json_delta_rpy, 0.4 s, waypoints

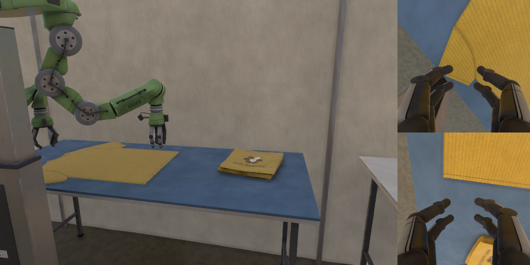R 294 -468 178, 0 -1 -100, 100 9 0, 44, tips 18 -32 147, 18 29 147, -18 29 147, -18 -29 147. L 241 102 165, 0 0 -100, 80 -60 0, 44, tips 18 32 147, 18 -28 147, -18 -28 147, -18 28 147. Base. Camera -923 -918 548, 95 20 -24, 20 -98 -2

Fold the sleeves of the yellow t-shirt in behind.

{"right": {"position": {"x": -30.2, "y": 43.7, "z": -56.6}, "rotation": {"roll": 0.4, "pitch": 0.2, "yaw": -6.1}, "grip": 0.18, "thumb": {"thumb_x": 0.0, "thumb_y": 12.7, "thumb_z": -2.6}, "index": {"index_x": 0.0, "index_y": -14.6, "index_z": -3.5}, "middle": {"middle_x": 0.0, "middle_y": -14.6, "middle_z": -3.5}, "ring": {"ring_x": 0.0, "ring_y": 14.6, "ring_z": -3.5}}, "left": {"position": {"x": -44.0, "y": 2.1, "z": -39.6}, "rotation": {"roll": 0.1, "pitch": -0.2, "yaw": 16.8}, "grip": 0.18, "thumb": {"thumb_x": 0.0, "thumb_y": -12.9, "thumb_z": -3.1}, "index": {"index_x": 0.0, "index_y": 15.8, "index_z": -4.5}, "middle": {"middle_x": 0.0, "middle_y": 15.8, "middle_z": -4.5}, "ring": {"ring_x": 0.0, "ring_y": -15.8, "ring_z": -4.5}}}
